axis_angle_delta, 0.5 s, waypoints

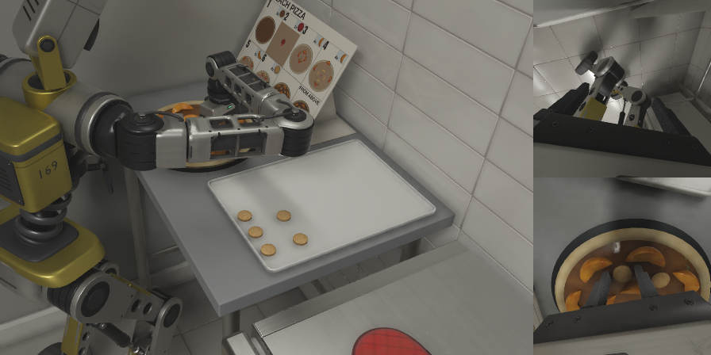R 394 -162 886, 0 -1 -100, -99 13 0, 43. L 212 164 682, -6 -23 -97, 59 -79 16, 110. Base. Camera -603 -869 1722, 68 39 -62, 52 -85 4

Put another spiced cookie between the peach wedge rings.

right position: -2.5 -2.6 4.1; rotation: 0.26 -0.03 0.96 7.0
base: 0.0 0.0 0.0
